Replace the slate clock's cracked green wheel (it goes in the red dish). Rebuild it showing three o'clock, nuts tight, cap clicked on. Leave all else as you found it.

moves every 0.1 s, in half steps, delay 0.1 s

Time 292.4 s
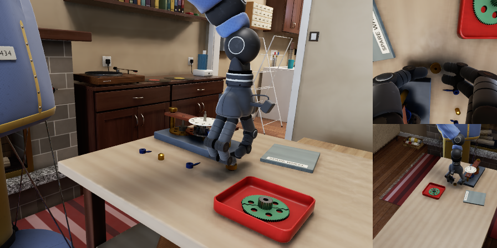C514 R529559409500600500431500427030t500473659i515526660m485526660e441417369

R497522503e510538478
R497516501e508528484
hold
hold
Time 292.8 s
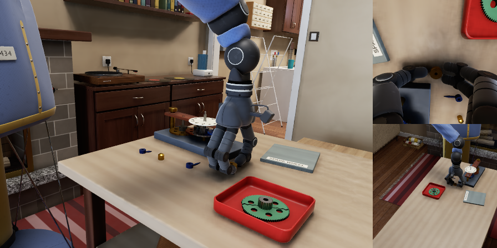C514 R529564409500600500431500428030t500473659i515526660m485526660e442425364

hold
hold
Rt500506500i500495500m500495500
hold
Ri500495500m500495500
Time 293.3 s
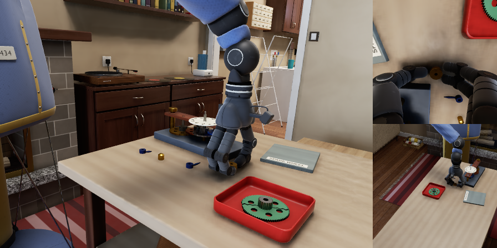C514 R529564409500600500431500427028t500474659i515525660m485525660e443425364

Rt500503500i500495500m500495500
Rt500497500i500495500m500499500
Ri500495500
Ri500495500m500501500
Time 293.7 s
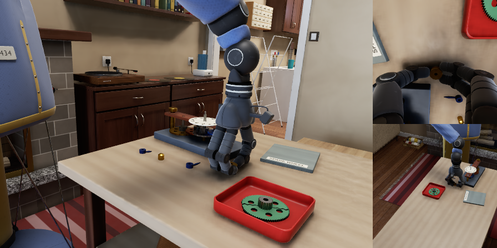C514 R529564409500600500431500427019t500478659i515518660m485520660e443425364

Ri500495500
Ri500495500
Rt500503499i500499499m500498499
Rt500506498i500499498m500497499
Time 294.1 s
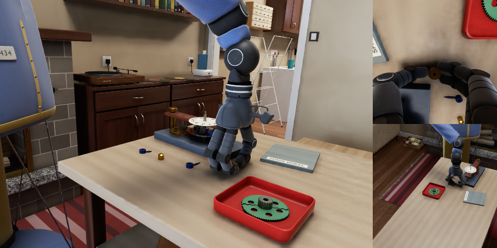C514 R529564409500600500431500427020t500475659i515513661m485521660e443425364

hold
R499496502i500497498m500497499
R499490502t500504499i500496498m500496499e498508493
R499478504t500504498i500495498e495510483
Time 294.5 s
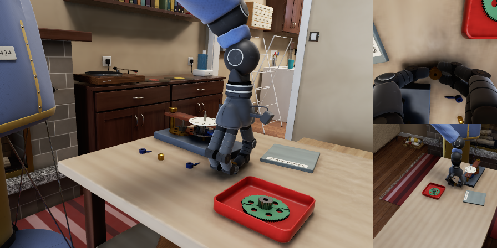C514 R529564409500600500431500427016t500478658i515514660m485519660e442425364

R497466503500498500500t500505498e494510481
R499448510500486500500i500495498m500496498e493508483
R498432523500466500500e495504490
R500422536499444502500t500506498i500495498m500495498e495478513
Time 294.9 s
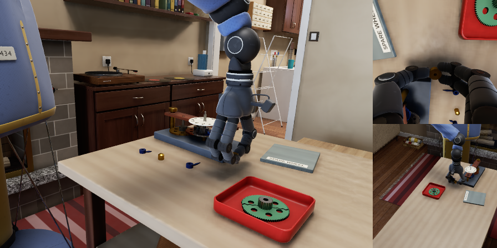C514 R529556410501600500435500424015t500478658i515514660m485519660e441427359

R499428551499424502500t500506497i500494498e500452542
R500444559498410499500t500507497m500494498e501444558
R499460561498406499500i500493497e502448560
R498474559500406500500e505458559
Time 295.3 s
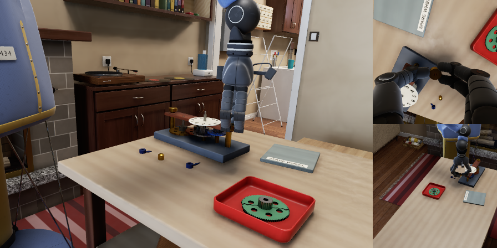C514 R530541420501600500484500401015t500479659i515513660m485518660e440418366

R499486557500406500500
R499498551500418500500
R499508538500440500500
R500512523500464500500
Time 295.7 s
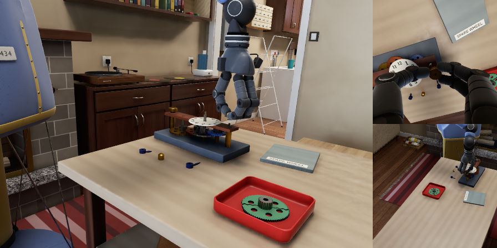C514 R530537431500600500545500411015t500479659i515513660m485518660e440410378

R499508510500486500500
Rt500506497i500495497m500495497
Rt500505498i500496498m500496498
hold
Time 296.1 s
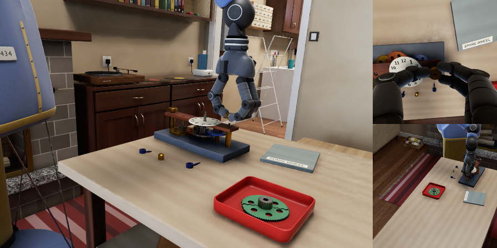C514 R530539435500600500565500424015t500479659i515513660m485518660e441409381

R497502501
R497506501
R497508501
R497510501
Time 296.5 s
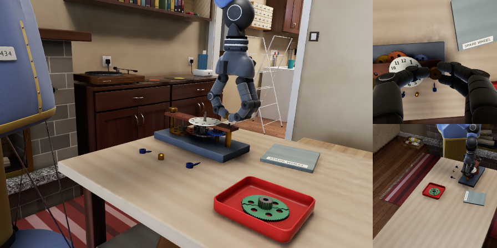C514 R530539435500600500564500424015t500478659i515513660m485518660e441410381

R497510501
R497510503
R497510503
R497510501
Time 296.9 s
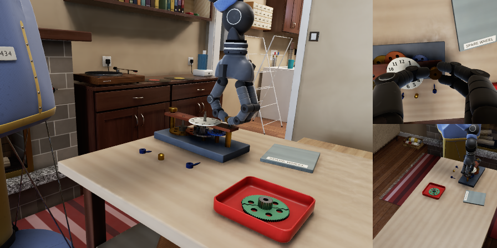C514 R530542435500600500564500424015t500478659i515513660m485518660e442411380

R497510501500512500500t500506497i500495497
R499504504500534500500t500505498i500495498
R499500504500560500500e512530479
R499500504500584500500t500506497m500495497
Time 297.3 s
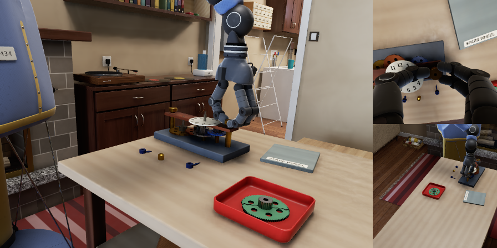C514 R530543435500600500555500416015t500479659i515514660m485519660e443413379

R499500504500596500500i500493497m500494497
R501500504500602500500t500507497
R501500504500602500500
R499500504500598500500m500493497
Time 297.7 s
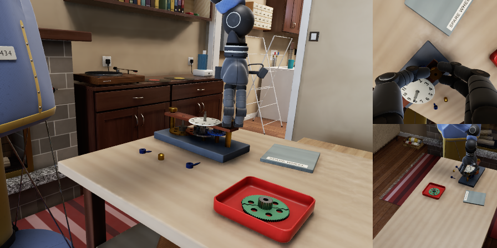C514 R530543435500600500488500401015t500479659i515514660m485519660e445421373

R499500504500598500500
R501500504500598500500e508528490
R501500504500596500500
R501500504500596500500
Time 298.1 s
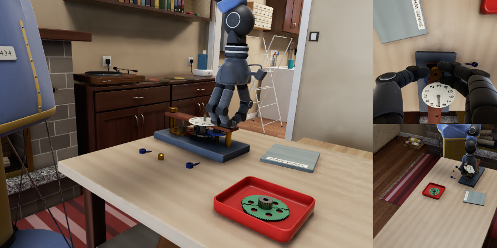C514 R530543434500600500423500436014t500480659i515514661m485519660e447429369

R501500504500598500500
R501500504500598500500e508524494
R501500504500598500500
R501500504500598500500
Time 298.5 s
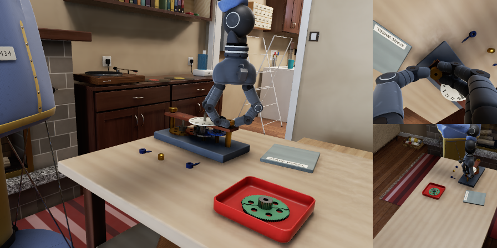C514 R530543434500600500400500505014t500480659i515514661m485519660e448435365

R501500504500598500500
R501500504500596500500e507520498
R502500505500596500500
R502500505500592500500
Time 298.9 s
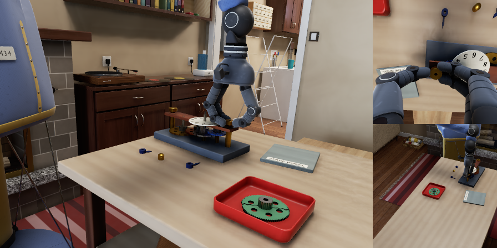C514 R530543434500600500430500572014t500480659i515514661m485519660e449441363

R503500503500588500500e503504503
R503500503500586500500
R503500503500586500500e502494507
R503500503500586500500e499482510
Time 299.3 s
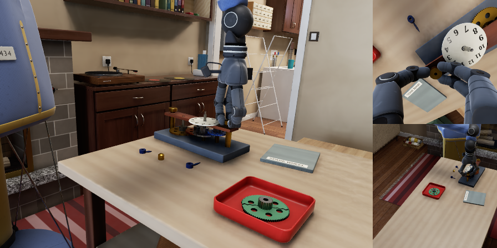C514 R529543434500600500491500600014t500479659i515514661m485518659e450443362

R503500503500590500500
R502500501502592501500e505514498
R502500501502590501500t500507496i500493496m500496498e501494504
R502500501500588500500e499484508
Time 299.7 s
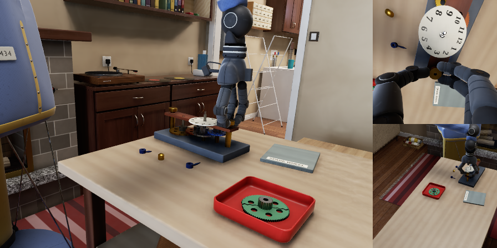C514 R529543434500600500556500583014t500479659i515513660m485517659e450443362

R501500503500588500500
R502500501500590500500
R500500500500590500500e501502503
R499498502500588500500e497482508
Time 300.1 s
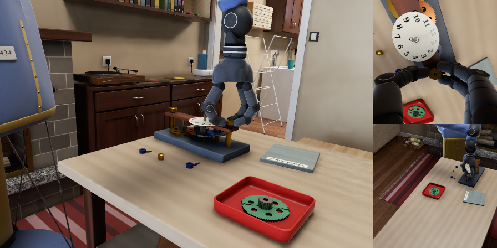C514 R529544435500600500596500529014t500478659i515513660m485517659e450444362

R499498502500582500500
R500500500500554500500e501504498
hold
hold
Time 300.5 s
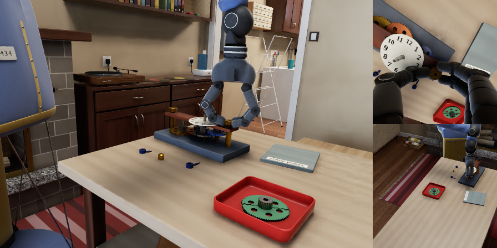C514 R529544435500600500596500474014t500478658i515513660m485517659e450443363

hold
Rt500504498i500497498m500497499e497492501
R497498501500496500500t500501500i500499500m500499500e495480507
R497498501500486500500t500499500i500501500m500501500e492468510
R498498499500470500500t500497500i500502500m500503500
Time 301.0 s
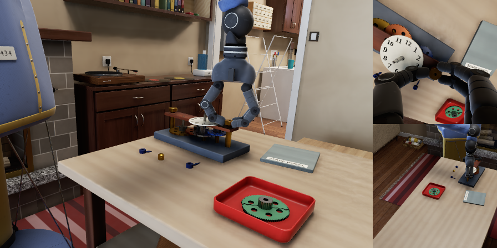C514 R529544435500600500596500473015t500478659i515514660m485518659e450441363

R498498499500442500500t500496500i500503500m500504500
R498500499500418500500t500495500i500508499m500506500
R500500500500408500500t500497500i500510499m500504500
R499500502501404498500t500501500i500509499
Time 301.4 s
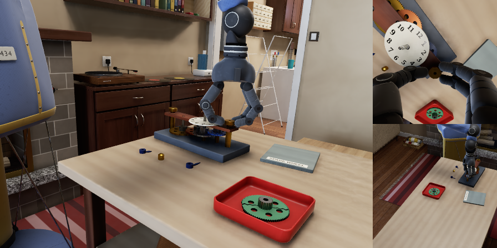C514 R529543434499600500599501515024t500474659i515519661m485522660e449437364

R499498502501404498500t500502500i500503500e494472511
R497500501498406499500
R499498502498406499500
R501500503500406500500i500499500m500500501e496472518
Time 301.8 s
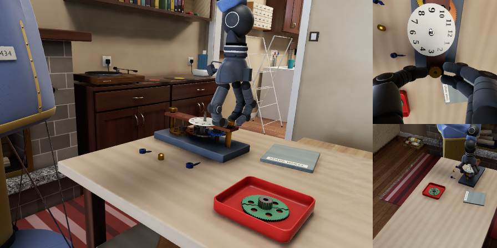C514 R530543434500600500563500577028t500474659i515526660m485524660e447432366

R502500501500406500500i500499500
R499500502498404499500e495468521
R499500502498402499500
R501498503500400500500e494468523
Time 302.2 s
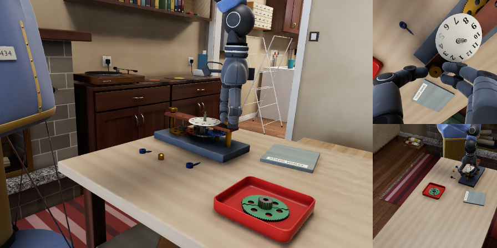C514 R530543434500600500504500600027t500475659i515525660m485524660e446425370

R499500502500400500500
R499500504500402500500
R499502504500402500500e494468530
R501500504499402497500
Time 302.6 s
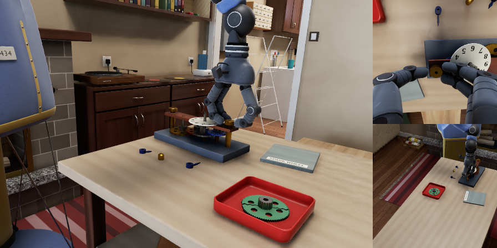C514 R530543434500600500433500575027t500475659i515524660m485524660e445419375

R498498506499400497500
R499500504500398500500e492466533
R499500502500398500500
R499500504498396499500
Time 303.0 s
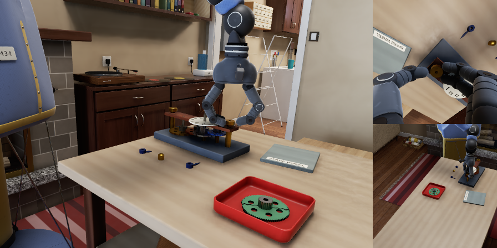C514 R530543435500600500400500507027t500475659i515524660m485524660e443410382

R497500503498396499500e490468539
R498500506500396500500
R497500503500398500500
R497500503501400498500
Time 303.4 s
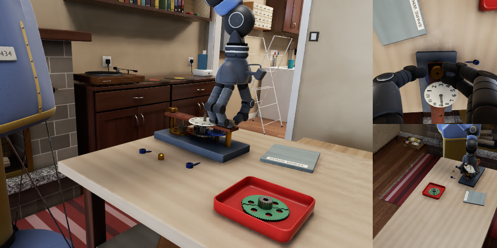C514 R530543435500600500433500426027t500475659i515524660m485524660e441403391

R497500501501404498500e495488513
R497500501500406500500e500498500
R496500501500408500500e503502499
R497500503498410499500e501502498
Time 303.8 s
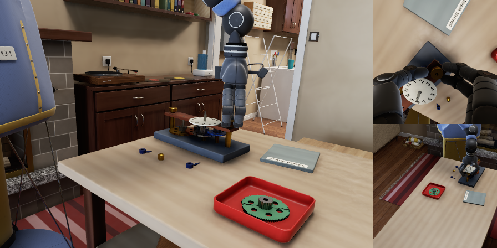C514 R530543435500600500502500400027t500475659i515524660m485524661e439400394

R497500503498410499500e501504498
R496500501500416500500e503502499
R497500501500448500500
hold
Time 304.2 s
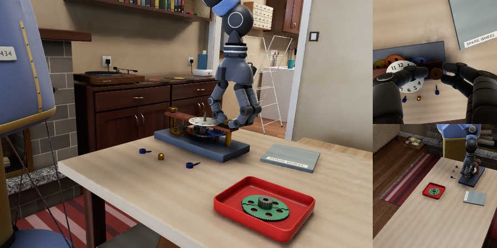C514 R530543435500600500565500424027t500475659i515524660m485524661e439399394

hold
hold
Rt500505500i500495500m500494500
hold
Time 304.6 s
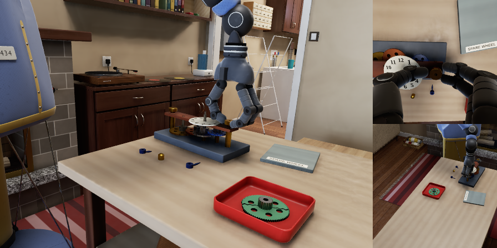C514 R530543435500600500570500429027t500475659i515524660m485524661e439399395

Ri500495500m500494500
Rt500498500i500495500m500500499
Ri500495500
Ri500495500
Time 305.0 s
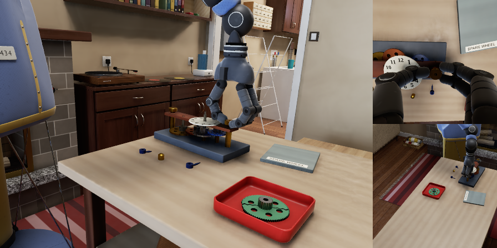C514 R530543435500600500570500429020t500477659i515518660m485522661e439399394

Ri500495500
Rt500503499i500499499m500497499
Rt500506498i500497498m500495498
Rt500508496i500496497m500493497
Rt500506497
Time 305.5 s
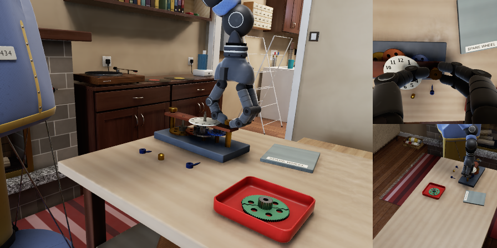C514 R530543435500600500570500429018t500478658i515515660m485521660e439399394

Rt500504498i500496498m500495498
R497500501500512500500e506516483
R497500501500532500500
R499500502500558500500t500504498m500494497
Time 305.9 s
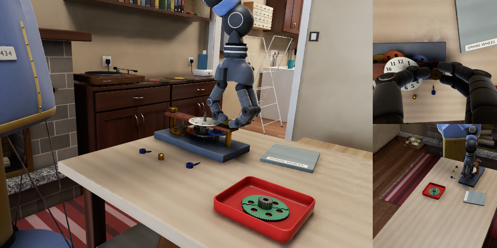C514 R530543435500600501565500424016t500480658i515515659m485521660e439400393

R499500502500586500500t500505498i500495498m500493497
R499500504500600500500t500506497
R499500504500604500500
R499500504500606500500
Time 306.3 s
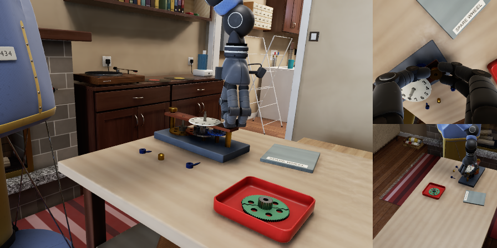C514 R530543435500600500505500400015t500480658i515515660m485521660e441406385

R499500504500606500500t500505498m500492497
R499500504500604500500
R499500504500602500500e512534479
R499500504500600500500
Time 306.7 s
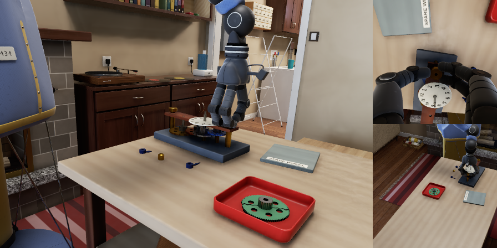C514 R530543434500600500432500427015t500480658i515515660m485521660e444415377

R498500506500600500500
R501500504500600500500
R501500504500600500500e512530489
R500500506500600500500
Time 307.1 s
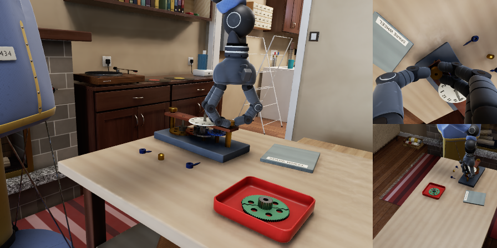C514 R530543434500600500400500494015t500480658i515515660m485520660e445423371

R500500506500600500500
R501500504500600500500e510530491
R501500504500600500500
R501500504500598500500
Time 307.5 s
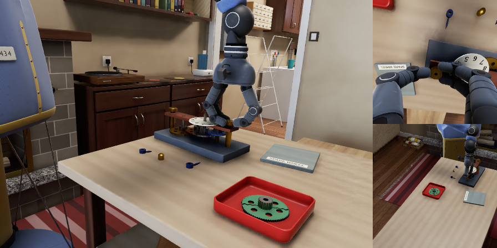C514 R530543434500600500418500558015t500480658i515515660m485519660e447429367

R502500505499598502500e510526495
R502500505499596502500
R502500505500596500500
R501500503500596500500t500506497i500494497m500496498e506524494
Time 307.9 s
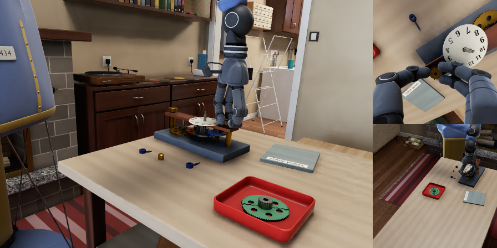C514 R529543434500600500488500599015t500480658i515515660m485518659e448436365

R501500503500596500500
R501500503500596500500
R502500501500594500500e507520498
R502500501500590500500
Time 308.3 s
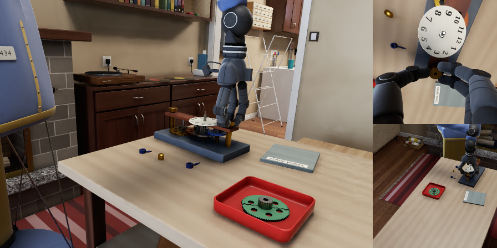C514 R529543434500600500557500582015t500479658i515515660m485518659e449442362

R501500503500588500500e503506503
R502500501502586501500e502500505
R502500501500584500500e499492504
R502500501500588500500e498486506
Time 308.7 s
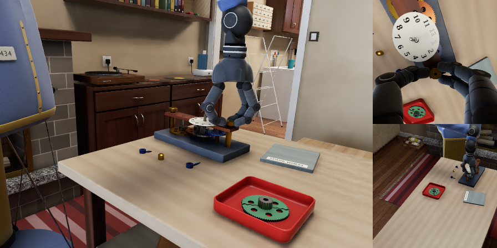C514 R529544435500600500596500529015t500479658i515514660m485518659e450443362

R499500502500592500500
R500500500502580501500e503512497
R500500500502544501500
hold
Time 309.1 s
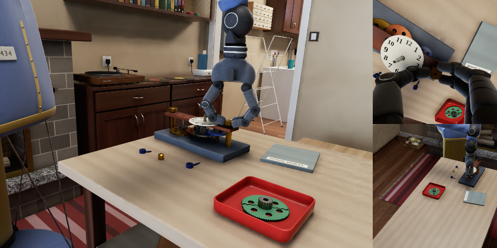C514 R529544435500600501595501470015t500479658i515514660m485518659e450443362

hold
Rt500505497i500496498e499490504
R500500500500496500500t500502499i500498499m500499499e497482508
R500500500498484499500t500499500i500501500m500501500e495474509
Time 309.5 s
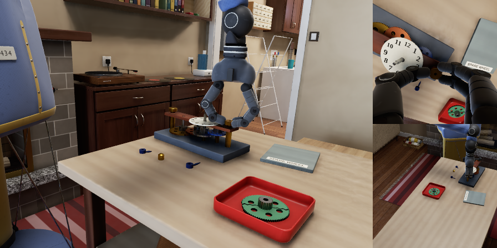C514 R529544435500600501595501468015t500479658i515514660m485519659e450443362

R498500499498470499500t500498500i500502500m500502500
R498500499500444500500t500497500i500503500m500504500
R498500499500416500500t500496500i500504500m500504500
R498500499500406500500i500508500m500504500
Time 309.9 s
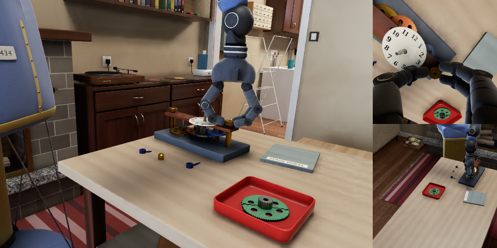C514 R529543435500600500600500493020t500476658i515517660m485521659e449439364

R499500502500404500500t500498500i500507500m500502501
R499500502500404500500t500500501e493472513
R499498502500404500500t500501500i500501500
R500500500498404499500
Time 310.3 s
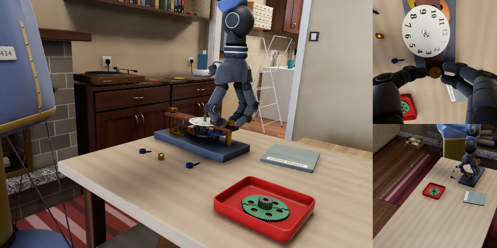C514 R530544434499600500573500569029t500474659i515525660m485524660e448434365

R500500500498406499500e495472515
R499500502500406500500
R501498503500404500500e493468519
R501500503500404500500
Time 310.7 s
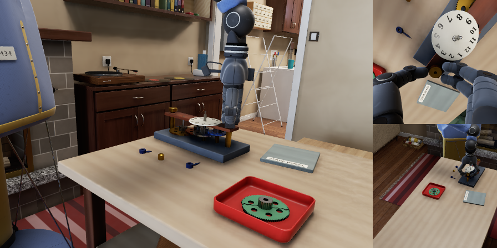C514 R530543434499600500507500600027t500475658i515525660m485524660e447428369

R501500503500404500500e495470521
R499502502500404500500
R499500504499402497500e492468523
R499498504499400497500
